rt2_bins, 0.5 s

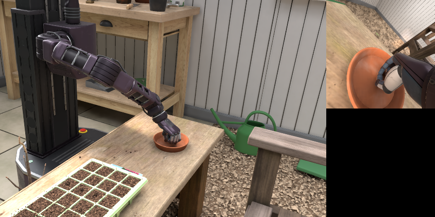R 549 5 5, 0 0 -100, 100 8 0, 0, tips 15 33 90, 16 44 91, 5 37 57, -8 34 52, -17 33 47. Camera 1025 -1095 675, -40 83 -39, 89 45 6

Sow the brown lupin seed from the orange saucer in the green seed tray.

0 128 128 136 128 128 128 255 128 127 129 128 129 129 128 129 127 128 129 127 127 129 127
